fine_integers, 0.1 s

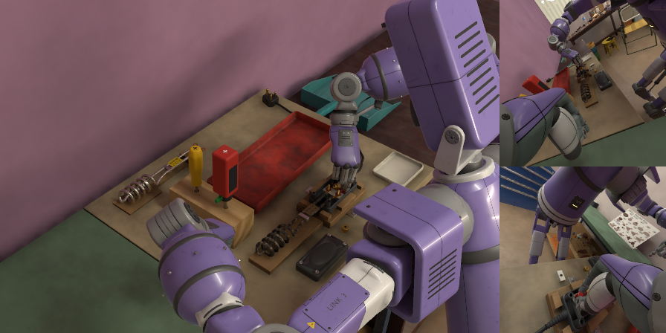R 412 -81 902, 0 1 -100, -75 66 0, 0, tips 15 36 124, 16 58 126, 6 44 68, -10 41 59. L 329 359 982, 0 0 -100, -36 93 0, 0, tips 21 -44 80, 17 -46 124, 6 -44 75, -10 -40 66. Base. Camera -335 856 1926, 58 -50 -64, -64 -77 2
41192,-8103,90177,-12950,28603,82,0,1523,3573,12394,1581,5756,12563,622,4363,6754,-1011,4081,5909,32922,35920,98174,5804,-30871,-49,0,2091,-4394,8049,1742,-4639,12405,605,-4372,7452,-1012,-4022,6602,0,0,0

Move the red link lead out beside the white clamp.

41205,-8104,90179,-12947,28602,77,9,1617,4547,12089,1782,4758,12181,622,4363,6454,-1011,4181,5609,32937,35901,98184,5798,-30874,-24,0,2103,-4439,7984,1684,-4738,12473,615,-4355,7510,-1022,-4037,6652,1,1,0
